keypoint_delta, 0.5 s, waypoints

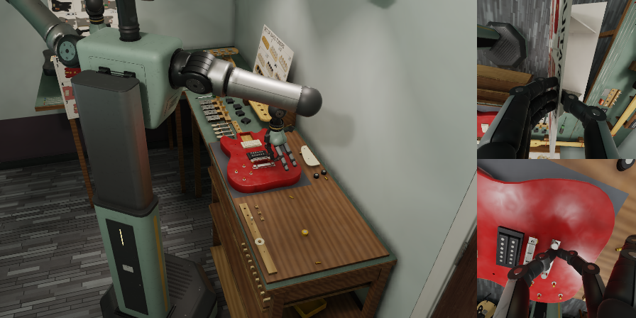R 173 1023 1432, 1 100 0, 63 0 -78, 0, tips 0 -9 145, 23 103 129, 0 7 147, -23 102 130. L -600 720 1793, -3 100 7, -42 -8 91, 0, tips 0 9 144, 23 -6 146, 0 -6 146, -23 -6 146. Base. Camera 1122, 1 59 81, 100 -2 0

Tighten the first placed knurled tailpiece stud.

R500515500499501506501501497t500502499i500498502m500497499r500497503 L500499500500500500500500500t500478487i500515492m500515492r500514493 B500500500
